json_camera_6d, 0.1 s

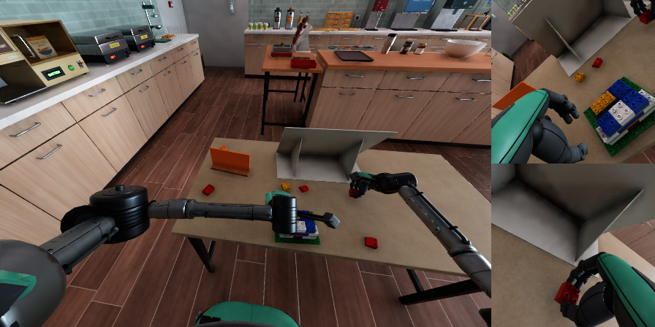R 455 118 698, 1 71 71, 27 -68 68, 25, tips 16 28 124, 23 68 125, 5 67 125, -10 41 57, -22 41 52. L 112 171 544, 0 72 70, -19 68 -70, 39, tips 15 -20 124, 24 -74 125, 6 -74 125, -10 -40 66, -21 -39 60. Base. Head 7 40. Camera 1350, -1 -71 -70
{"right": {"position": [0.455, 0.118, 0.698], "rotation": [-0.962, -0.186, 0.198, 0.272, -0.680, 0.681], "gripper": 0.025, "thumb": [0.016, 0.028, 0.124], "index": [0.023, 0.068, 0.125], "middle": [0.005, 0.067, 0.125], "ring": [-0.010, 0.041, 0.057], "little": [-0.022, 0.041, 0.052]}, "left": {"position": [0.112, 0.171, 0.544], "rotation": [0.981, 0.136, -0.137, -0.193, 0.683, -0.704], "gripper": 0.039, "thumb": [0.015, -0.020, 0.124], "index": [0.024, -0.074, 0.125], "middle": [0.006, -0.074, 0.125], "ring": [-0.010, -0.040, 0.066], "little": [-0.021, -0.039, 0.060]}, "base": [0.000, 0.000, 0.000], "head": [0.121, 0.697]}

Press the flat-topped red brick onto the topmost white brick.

{"right": {"position": [0.410, 0.116, 0.662], "rotation": [-0.971, -0.161, 0.176, 0.238, -0.680, 0.693], "gripper": 0.011, "thumb": [0.018, 0.063, 0.109], "index": [0.021, 0.050, 0.119], "middle": [0.005, 0.048, 0.117], "ring": [-0.010, 0.042, 0.056], "little": [-0.022, 0.042, 0.051]}, "left": {"position": [0.061, 0.167, 0.549], "rotation": [0.948, 0.225, -0.227, -0.320, 0.661, -0.679], "gripper": 0.039, "thumb": [0.015, -0.020, 0.124], "index": [0.024, -0.075, 0.125], "middle": [0.006, -0.075, 0.125], "ring": [-0.010, -0.040, 0.066], "little": [-0.021, -0.039, 0.060]}, "base": [0.000, 0.000, 0.000], "head": [0.120, 0.696]}
